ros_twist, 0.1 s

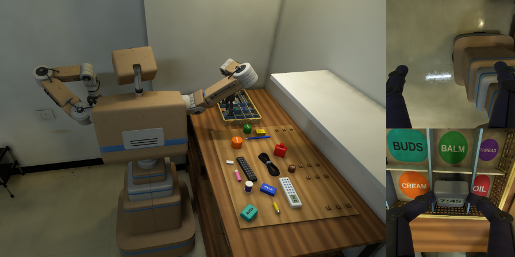R 185 -512 49, 1 1 -100, -100 6 -1, 42, tips 0 -29 146, 0 30 146. L 306 270 25, 0 0 -100, 0 -100 0, 126, tips 0 75 146, 0 -74 147. Base. Camera -1036 -63 882, 78 -15 -60, -18 -98 1

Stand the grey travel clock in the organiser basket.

right_twist: {linear: {x: 0.000, y: 0.000, z: 0.000}, angular: {x: 0.00, y: 0.00, z: 0.00}}
right_gripper: {position: 0.028}
right_thumb: {thumb_x: 0.000, thumb_y: -0.075, thumb_z: 0.020}
right_index: {index_x: 0.000, index_y: 0.105, index_z: 0.030}
left_twist: {linear: {x: 0.000, y: 0.000, z: 0.000}, angular: {x: 0.00, y: 0.00, z: 0.00}}
left_gripper: {position: 0.126}
left_thumb: {thumb_x: 0.000, thumb_y: 0.000, thumb_z: 0.000}
left_index: {index_x: 0.000, index_y: 0.000, index_z: 0.000}
cmd_vel: {linear: {x: 0.000, y: 0.000}, angular: {z: 0.00}}
